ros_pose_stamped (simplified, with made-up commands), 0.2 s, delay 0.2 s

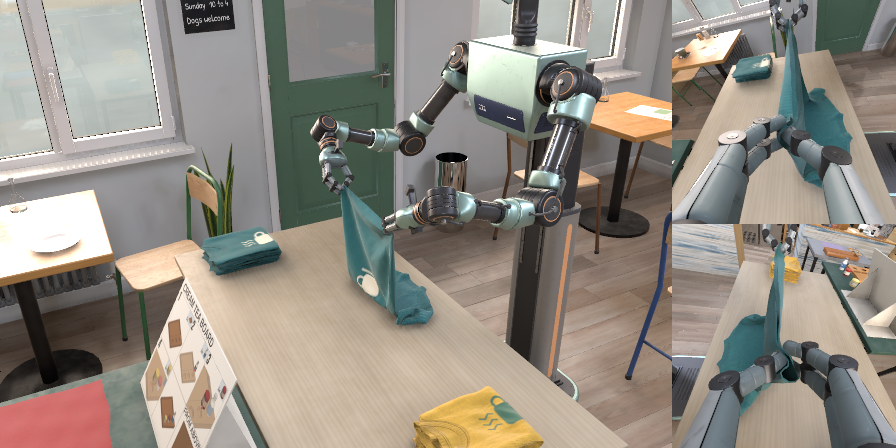R 570 -162 306, 13 81 -57, 98 0 21, 0, tips 0 -5 142, 12 7 144, -12 6 145. L 572 149 307, 12 -81 -58, -98 1 -22, 0, tips 0 5 146, 12 -6 148, -12 -4 147. Base. Camera 1297 1444 1035, -36 -83 -43, -91 42 -4
right_pose: {position: {x: 0.5697, y: -0.1625, z: 0.3063}, orientation: {x: -0.593, y: -0.660, z: -0.388, w: 0.251}}
right_gripper: {position: 0.0000}
right_thumb: {thumb_x: 0.0000, thumb_y: -0.0048, thumb_z: 0.1420}
right_index: {index_x: 0.0115, index_y: 0.0069, index_z: 0.1442}
right_middle: {middle_x: -0.0115, middle_y: 0.0061, middle_z: 0.1447}
left_pose: {position: {x: 0.5715, y: 0.1493, z: 0.3068}, orientation: {x: 0.589, y: -0.664, z: 0.387, w: 0.249}}
left_gripper: {position: 0.0000}
left_thumb: {thumb_x: 0.0000, thumb_y: 0.0047, thumb_z: 0.1462}
left_index: {index_x: 0.0115, index_y: -0.0061, index_z: 0.1484}
left_middle: {middle_x: -0.0115, middle_y: -0.0039, middle_z: 0.1466}
base: {forward: 0.0000, left: 0.0000, turn_left: 0.000}

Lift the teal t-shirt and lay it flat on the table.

right_pose: {position: {x: 0.5988, y: -0.1622, z: 0.2758}, orientation: {x: -0.598, y: -0.663, z: -0.378, w: 0.244}}
right_thumb: {thumb_x: 0.0000, thumb_y: 0.0108, thumb_z: 0.1330}
right_index: {index_x: 0.0115, index_y: -0.0056, index_z: 0.1382}
right_middle: {middle_x: -0.0115, middle_y: -0.0078, middle_z: 0.1378}
left_pose: {position: {x: 0.6009, y: 0.1503, z: 0.2762}, orientation: {x: 0.596, y: -0.666, z: 0.377, w: 0.243}}
left_thumb: {thumb_x: 0.0000, thumb_y: -0.0214, thumb_z: 0.1303}
left_index: {index_x: 0.0115, index_y: 0.0169, index_z: 0.1365}
left_middle: {middle_x: -0.0115, middle_y: 0.0154, middle_z: 0.1363}
base: {forward: 0.0000, left: -0.0002, turn_left: 0.000}
